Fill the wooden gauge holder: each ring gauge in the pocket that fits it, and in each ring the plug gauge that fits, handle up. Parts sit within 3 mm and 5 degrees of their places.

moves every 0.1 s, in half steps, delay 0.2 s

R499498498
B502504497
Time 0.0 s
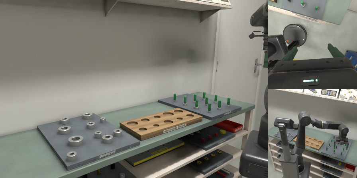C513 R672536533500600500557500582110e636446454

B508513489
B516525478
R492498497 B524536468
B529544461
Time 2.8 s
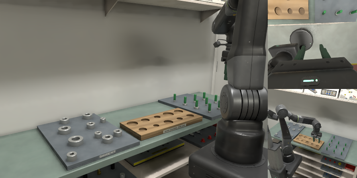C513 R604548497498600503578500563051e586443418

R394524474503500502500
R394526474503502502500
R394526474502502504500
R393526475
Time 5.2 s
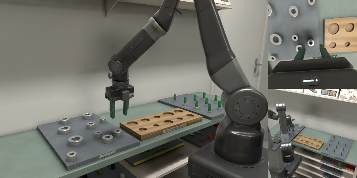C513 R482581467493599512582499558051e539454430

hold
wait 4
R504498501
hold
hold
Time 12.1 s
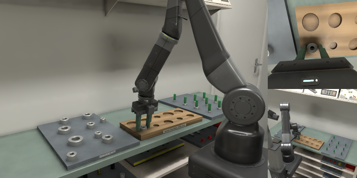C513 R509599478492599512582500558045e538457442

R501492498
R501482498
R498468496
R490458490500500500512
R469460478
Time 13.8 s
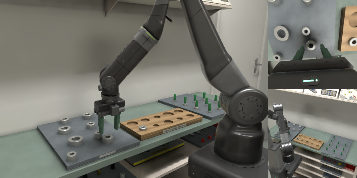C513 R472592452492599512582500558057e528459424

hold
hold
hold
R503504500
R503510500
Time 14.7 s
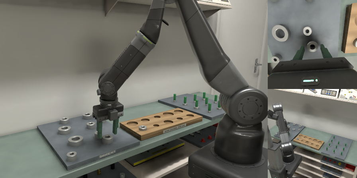C513 R472596452492599511582500558057e524462425

hold
hold
R503498500500500500472
hold
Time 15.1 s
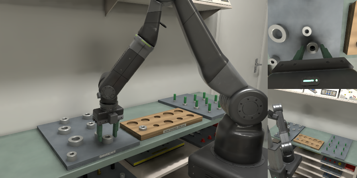C513 R472598452492599511582500558057e523463425

hold
hold
hold
hold
hold
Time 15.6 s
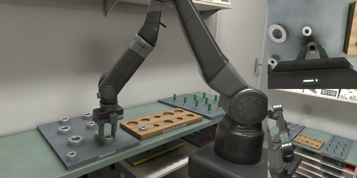C513 R472598452492599511582500558041e523463425

hold
R502490501
R503478502
R509464509
R517458517
R532464538
R547476558
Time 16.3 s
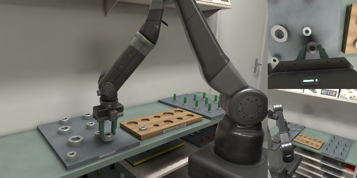C513 R473593453492599511582500558041e528460425

R557488575
R563496581
R564498582
R566498583
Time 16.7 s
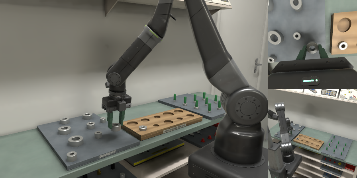C513 R483589466492599511582500558041e535456433

R566498583
R564498582
R563498581
R561498580
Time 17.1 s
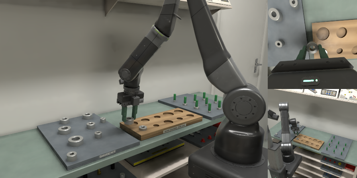C513 R496589484492599511582501558041e540456442

R555500571
R548502561
R536510545
R527516531
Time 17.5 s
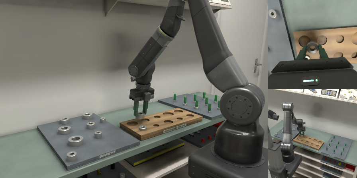C513 R508590500492599511582501558041e545456451

R514516515
R505514503
hold
hold
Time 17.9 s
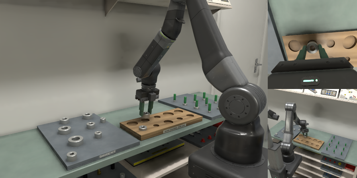C513 R513593506492599511582500558041e544458455

hold
hold
hold
R501498498
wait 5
R501500498
R500504497
R500508497
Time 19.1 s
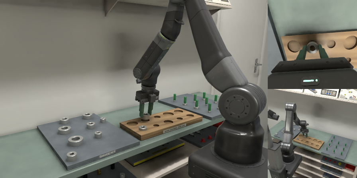C513 R513594506492599511582500558041e543459456

R501510498
R501510498
R501510498
R502510497
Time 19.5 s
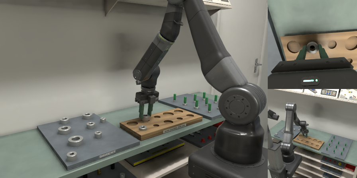C513 R513596506492599511582500558041e542460457

R501508498
R501506498
hold
hold
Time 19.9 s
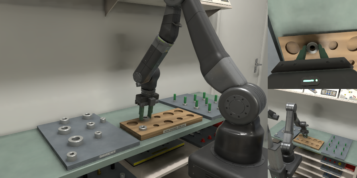C513 R513598506492599511582500558041e540461458

R501502498500500500510
hold
hold
hold
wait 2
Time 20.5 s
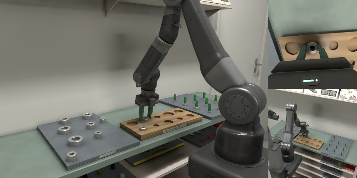C513 R513599506492599511582500558051e540461458

R503496500
R503488500
R501476498
R492462497
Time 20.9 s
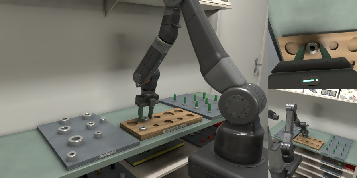C513 R513598506492599511582500558051e541461458

R475454497500500500491
R446462496
R417476495
R400488495
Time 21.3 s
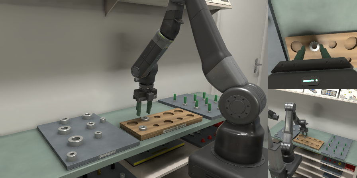C513 R507590506492599511582500558051e542458453

R390496496
R389498495
R391498494
R402500497
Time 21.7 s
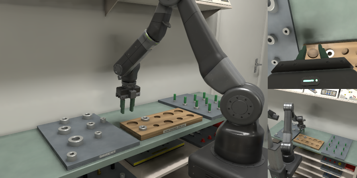C513 R484589505493599511582499558042e532463452

R414502497
R431506497
R448512497
R470514498
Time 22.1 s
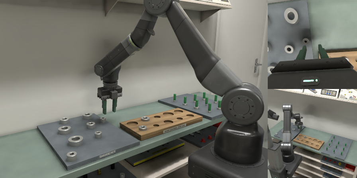C513 R465590504493599511582499558042e522470452

R487514498
hold
hold
hold
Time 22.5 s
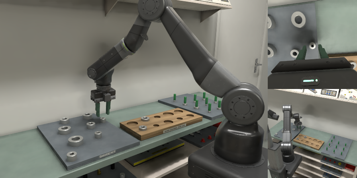C513 R460593504492599511582500558042e518474452

hold
hold
R504500501
hold
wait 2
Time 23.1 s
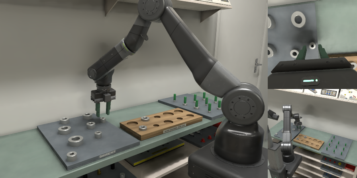C513 R460593504492599511582500558042e518474453

R503504500
R503510500
R503518500
R503522500
R503518500
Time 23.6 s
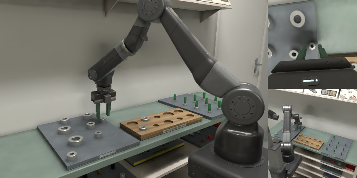C513 R461595504492599511582500558042e517475453

R503510500
R503504500
hold
hold
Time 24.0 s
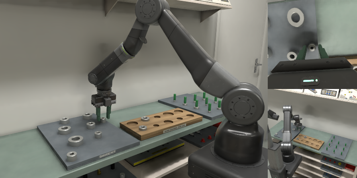C513 R461598504492599511582500558042e516476454

R500498500500500500472
hold
hold
hold
hold
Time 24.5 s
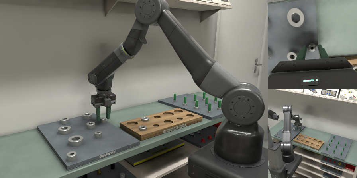C513 R460598504492599511582500558028e516476454

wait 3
R503486500
R506474499
R518462496
R536458491
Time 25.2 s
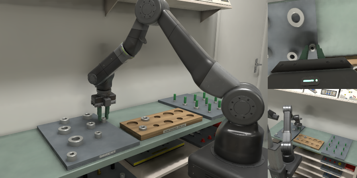C513 R460597504492599511582500558027e517475453

R564466486
R590482480
R606492475
R610496473500500500500
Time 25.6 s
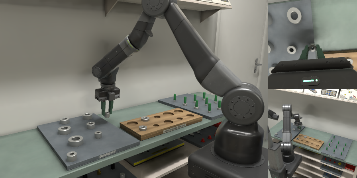C513 R470590502492599511582500558027e526466450

R613498472
R613500472
R613500472
R610498473
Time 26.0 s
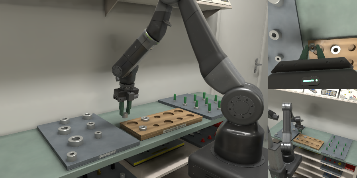C513 R494589496492599511582500558027e539458447

R601498476
R588502479
R570510484
R551516487
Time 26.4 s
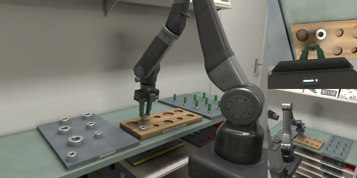C513 R516589491492599511582500558027e550452445

R527518492
R512516496
R503510500
hold
